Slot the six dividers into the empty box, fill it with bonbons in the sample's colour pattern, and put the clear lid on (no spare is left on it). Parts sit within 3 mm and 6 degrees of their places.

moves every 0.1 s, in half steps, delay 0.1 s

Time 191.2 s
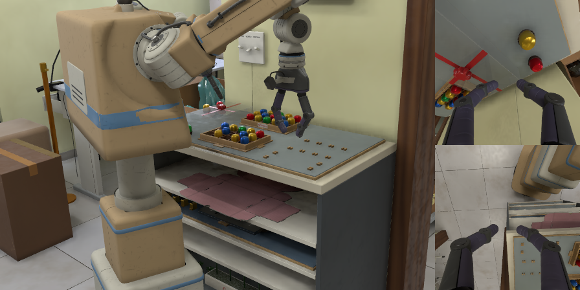C519 R541591541500600500434500575030t500476646i500523646e539503490 L499614740546588506486500599031t500524646i500476646e423535703

L494522552503498487500
L498520523502498493500
hold
L500498497
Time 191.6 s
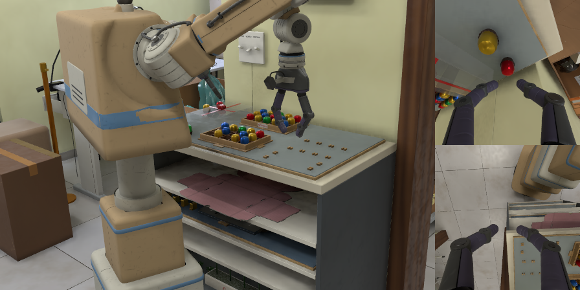C519 R541591541500600500434500575030t500476646i500523646e539503489 L498618751553584508485500599031t500524646i500476646e424540703

hold
hold
L502514496t500502500i500498500
L502530496
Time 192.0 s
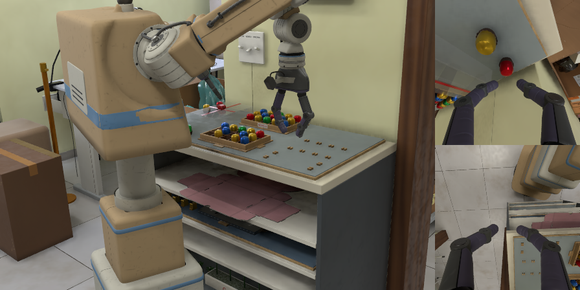C519 R541591541500600500434500575030t500476646i500523646e539503490 L498619751553584509485500599031t500524646i500476646e425540703

L502536496t500502500
L500526497
L499514496
hold
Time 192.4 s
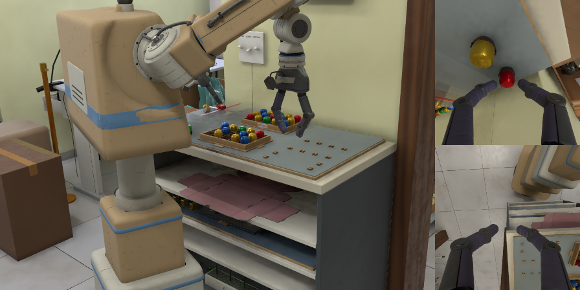C519 R541591541500600500434500575030t500476646i500523646e539503490 L499626751553584508485500599035t500526646i500475646e427544703

hold
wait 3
L500494494
hold
hold
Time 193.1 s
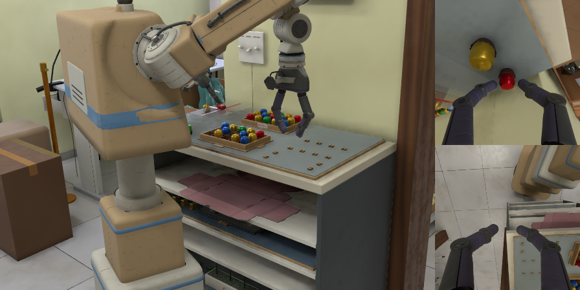C519 R541591541500600500434500575030t500476646i500523646e539503490 L499626750553584509485500599035t500526646i500475646e427544703

hold
Lt500495500i500504500
hold
Lt500495500i500504500
Lt500495500i500504500
